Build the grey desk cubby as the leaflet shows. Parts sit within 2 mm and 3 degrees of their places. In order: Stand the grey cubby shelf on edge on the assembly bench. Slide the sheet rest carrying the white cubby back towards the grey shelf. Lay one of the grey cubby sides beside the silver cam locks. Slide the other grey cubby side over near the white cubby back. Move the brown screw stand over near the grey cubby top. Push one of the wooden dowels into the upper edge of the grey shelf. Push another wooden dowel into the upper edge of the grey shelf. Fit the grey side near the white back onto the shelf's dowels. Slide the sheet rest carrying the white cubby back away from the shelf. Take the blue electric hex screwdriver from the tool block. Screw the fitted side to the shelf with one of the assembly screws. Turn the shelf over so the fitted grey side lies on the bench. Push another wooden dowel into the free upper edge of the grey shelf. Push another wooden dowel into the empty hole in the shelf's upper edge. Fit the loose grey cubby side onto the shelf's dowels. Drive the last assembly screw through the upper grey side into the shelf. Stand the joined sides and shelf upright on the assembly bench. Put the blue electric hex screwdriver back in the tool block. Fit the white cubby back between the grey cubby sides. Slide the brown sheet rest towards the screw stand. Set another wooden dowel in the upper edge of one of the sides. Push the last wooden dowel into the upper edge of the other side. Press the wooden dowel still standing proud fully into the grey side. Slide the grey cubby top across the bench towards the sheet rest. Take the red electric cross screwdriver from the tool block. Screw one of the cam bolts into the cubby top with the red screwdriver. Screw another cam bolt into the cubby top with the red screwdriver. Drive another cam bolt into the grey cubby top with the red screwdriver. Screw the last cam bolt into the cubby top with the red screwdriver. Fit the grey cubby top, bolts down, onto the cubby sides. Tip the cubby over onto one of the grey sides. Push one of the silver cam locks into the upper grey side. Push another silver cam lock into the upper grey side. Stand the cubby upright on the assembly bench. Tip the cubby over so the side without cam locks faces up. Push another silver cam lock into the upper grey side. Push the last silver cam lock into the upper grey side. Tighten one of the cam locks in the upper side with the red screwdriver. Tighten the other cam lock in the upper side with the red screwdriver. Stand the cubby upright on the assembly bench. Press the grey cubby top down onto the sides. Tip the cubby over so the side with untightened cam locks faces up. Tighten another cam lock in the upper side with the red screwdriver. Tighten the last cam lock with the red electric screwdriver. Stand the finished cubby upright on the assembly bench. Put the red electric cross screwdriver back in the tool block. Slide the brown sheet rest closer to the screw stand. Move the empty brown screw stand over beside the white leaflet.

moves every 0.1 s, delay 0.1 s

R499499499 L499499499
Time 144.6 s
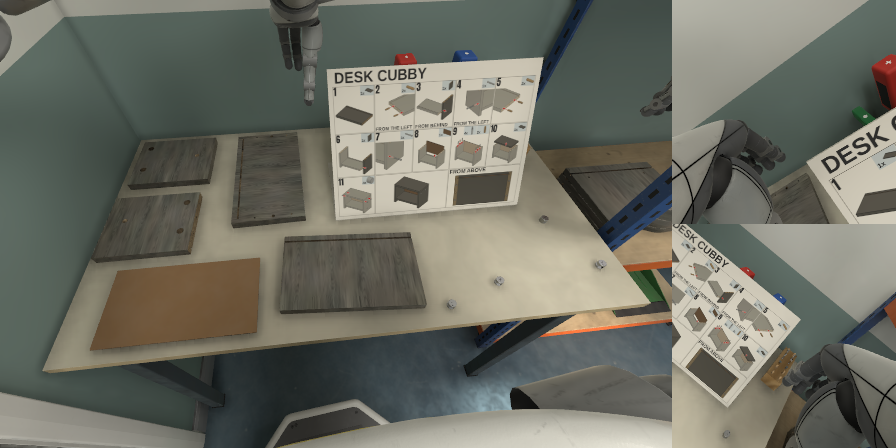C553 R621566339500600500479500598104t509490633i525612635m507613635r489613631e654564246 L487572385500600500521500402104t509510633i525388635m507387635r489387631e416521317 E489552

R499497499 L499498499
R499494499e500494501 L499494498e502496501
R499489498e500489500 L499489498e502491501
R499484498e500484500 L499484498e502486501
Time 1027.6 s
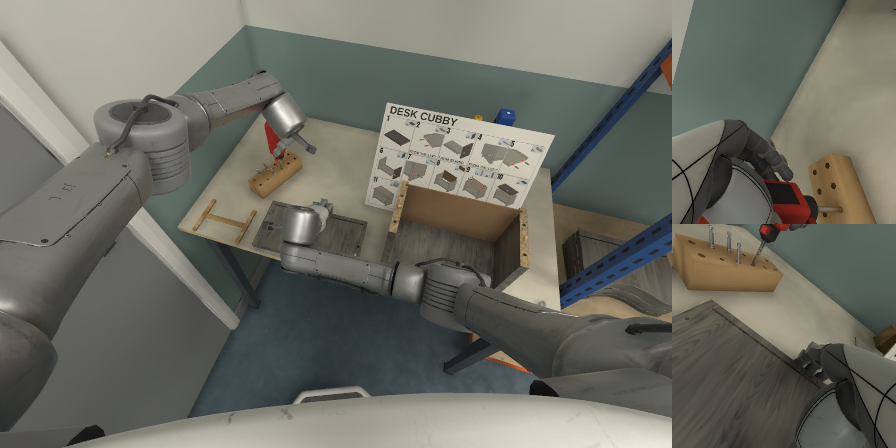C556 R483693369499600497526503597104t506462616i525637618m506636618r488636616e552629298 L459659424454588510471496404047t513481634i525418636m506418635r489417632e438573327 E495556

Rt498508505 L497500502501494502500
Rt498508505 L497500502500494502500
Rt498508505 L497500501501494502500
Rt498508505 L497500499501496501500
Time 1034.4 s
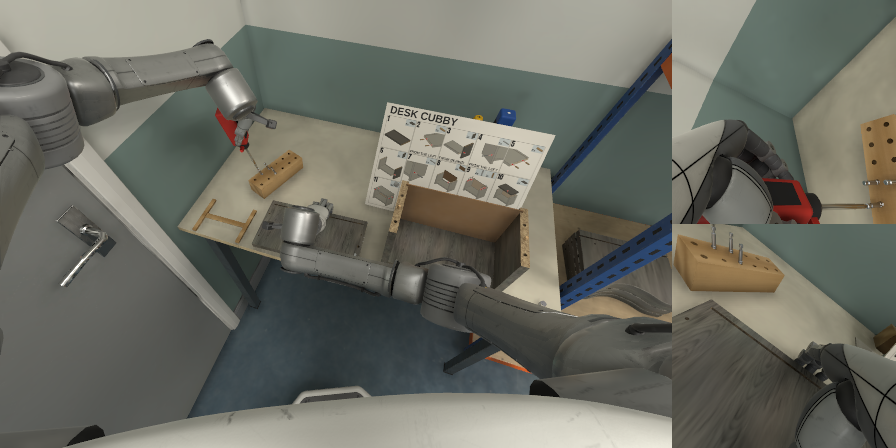C556 R484693369499600497526503597104t506463616i525637618m507636618r488636616e552629297 L435644418464593504496503400036t514476634i523425635m506425635r489425631e409558324 E495556

Rt498507505 L503499498500500502500t504450477
Rt498507505 L505498499500500503500t504450477
Rt498507505 L509498499500500505500t504450477r500507498
Rt499508505 L512498499499500506500t504450477
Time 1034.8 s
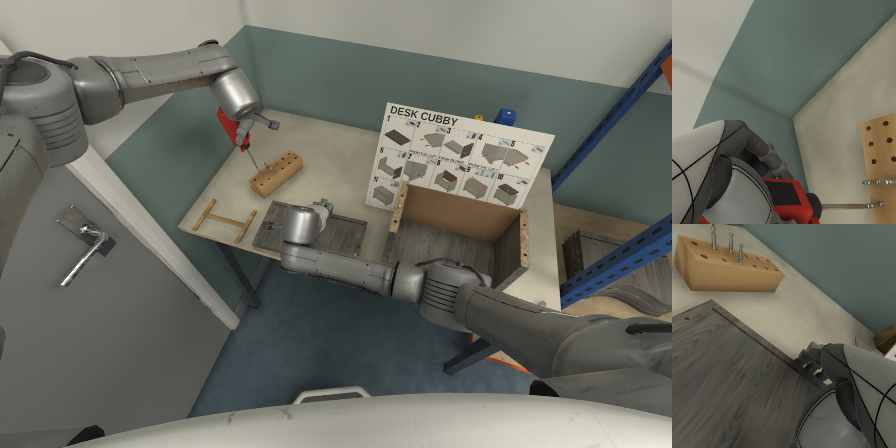C556 R484693369499600497526503597104t506462616i525637618m507636618r488636616e552629298 L436644418462592504496502400036t514476634i523425635m506425635r489425631e410558324 E495556

Rt499508505 L515498499499500507500t504450477
Rt499508505 L515499500500500508500t504450477
Rt499507505 L514499499500501508500t503450477
Rt499507505 L512499499500501506500t503450477
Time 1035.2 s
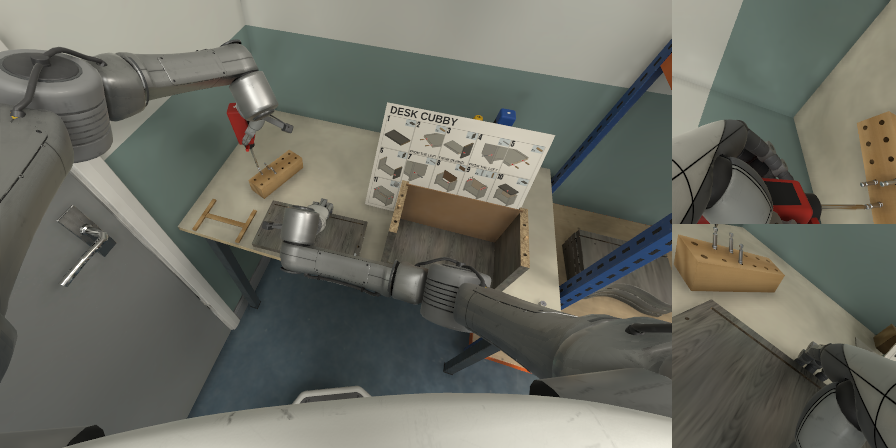C556 R483693369499600497526503597104t506463616i525637618m507636618r488636616e552629298 L440643418452588503496501400036t514476634i523425635m506425635r488425631e418558327 E495556

Rt499507505 L509499499500500504500t503450477
Rt499507505 L507499499500500503500t503450477
Rt499507505 L503500499t503450478m500514495
Rt499508505 Lt503450478
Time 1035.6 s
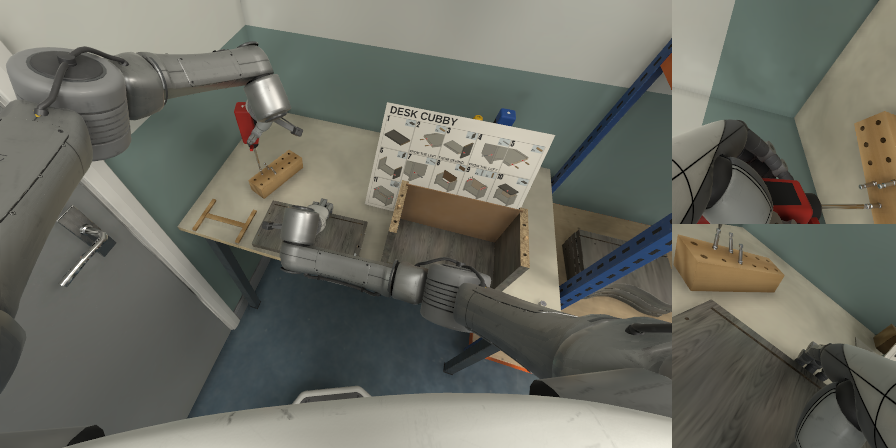C556 R483693369499600497526503597104t506463616i525637618m507636618r488636616e552629298 L443643418447585503495501400036t514476634i523425635m506425635r488425631e424558328 E495556

Rt499507505 L500501498t503450478
Rt499507505 L500502498t503450477
Rt499507505 Lt503450477
Rt499507505 Lt502450477
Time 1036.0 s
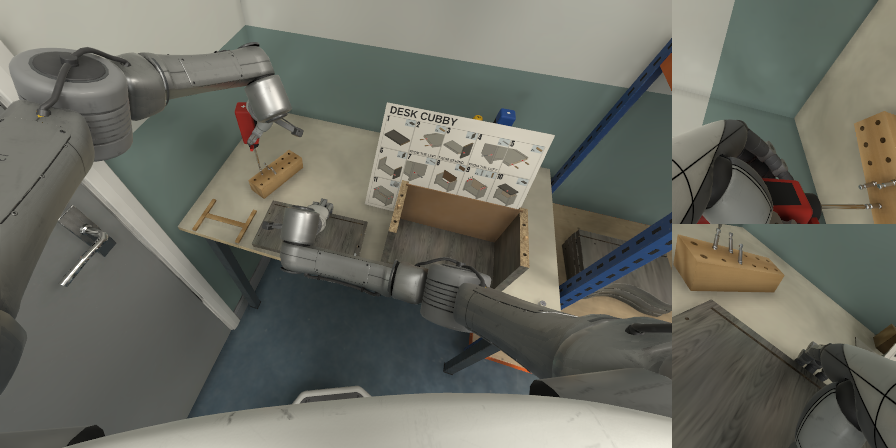C556 R483693369499600497526503597104t506463616i525637618m507636618r488636616e552629298 L443643419447585503495501400036t514476634i523425635m506425635r488425631e424558328 E495556

Rt499507505 Lt502450477
Rt499508505 Lt502450477
Rt499508505 Lt502450478
Rt499507505m499499500 L500499499t502451478
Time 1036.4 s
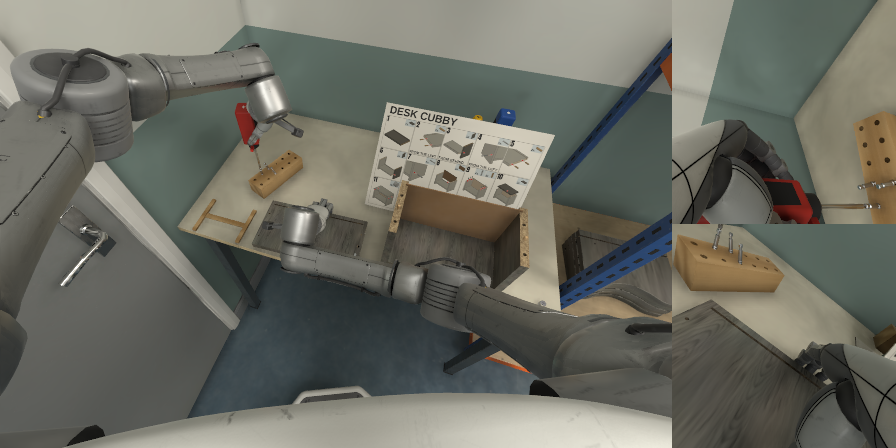C556 R483693369499600497526503597104t506463616i525637618m507636618r488636616e552629298 L443644419447585503495501400036t514476634i523425635m506425635r488425631e424559328 E495556

Rt499507505 L500497499t502450478
Rt499507505m499498501 L500496499t502450478
Rt499507505m500498501 L500495499t502450478
Rt499508505 L501494498t501450478i499529490
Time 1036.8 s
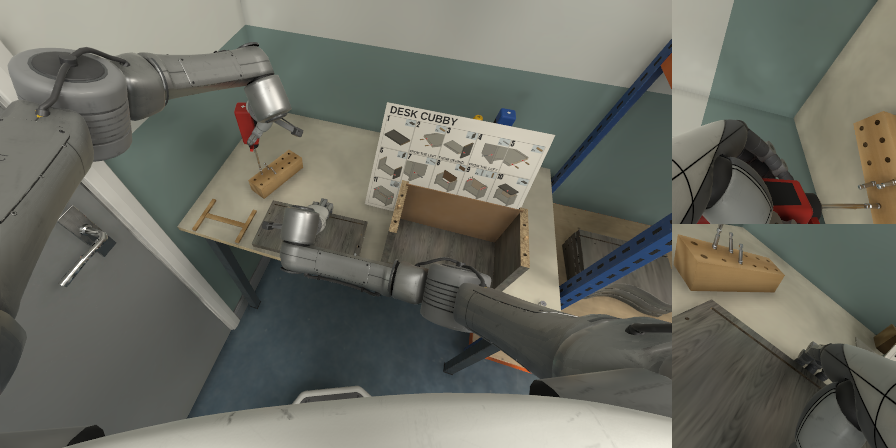C556 R483693369499600497525503597104t506463616i525637618m506636618r488636616e552629297 L443643418447585503495500400036t514476634i523425635m506425635r488425631e424558328 E495556

Rt499508505 L501493498t501450478
Rt499508505 L501493498t501450478
Rt499507505 L501492499t501450478i498528490
Rt499507505 L501491499t501450478
